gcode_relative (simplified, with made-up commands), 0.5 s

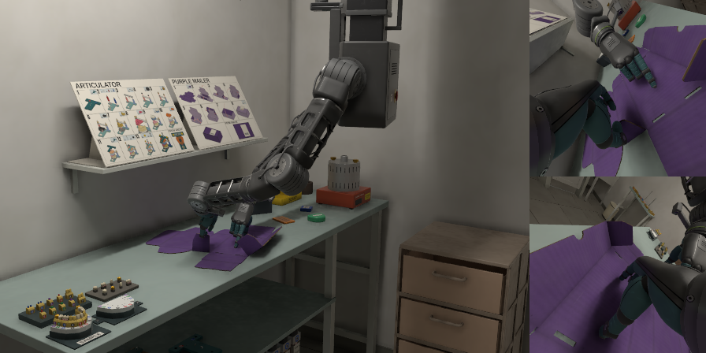R 435 51 14, 18 2 -98, -8 100 1, 69, tips 16 -11 122, 16 102 125, 6 44 74, -10 40 66. L 519 164 60, 27 -13 -95, -3 99 -14, 14, tips 16 -29 102, 17 -72 108, 6 -43 74, -10 -40 66. Base. Camera -301 1972 671, 31 -93 -20, -95 -32 0

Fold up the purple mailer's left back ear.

T1 G91 G1 X0.0 Y0.0 Z0.0 A0.0 B0.0 C0.0 S54.0
T2 G91 G1 X16.8 Y-41.4 Z-26.8 A-0.3 B-0.1 C0.0 S20.9
T2 M100 (thumb) 0.2 6.2 4.2
